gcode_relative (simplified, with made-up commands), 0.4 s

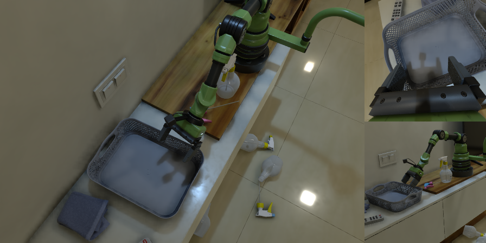R 535 -8 531, 73 -14 -67, -19 -98 1, 94. Camera 855 211 1335, -44 -26 -86, -51 86 0

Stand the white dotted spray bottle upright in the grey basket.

G91 G1 X-8.7 Y-0.5 Z-14.2 A-0.3 B0.2 C-0.1 S94.0
